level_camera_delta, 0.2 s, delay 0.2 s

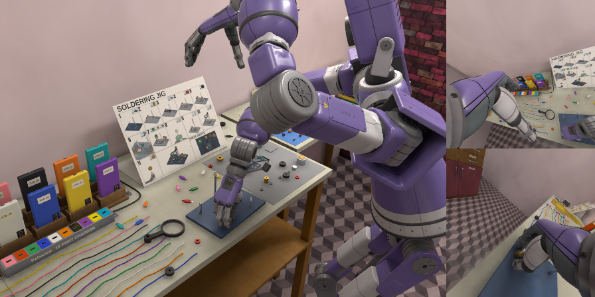R 40 850 978, -1 100 -6, -50 -5 -86, 28, tips 15 25 124, 24 68 125, 6 68 125, -10 40 65. L -8 336 948, 0 100 0, 98 0 -19, 96, tips 15 12 123, 21 -106 124, 4 -106 125, -13 -107 122. Base. Camera 877, 1 52 85, 100 -3 0

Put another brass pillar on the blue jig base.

R503467505500502500499t500500500i500500500m500499500r500500500 L500500500
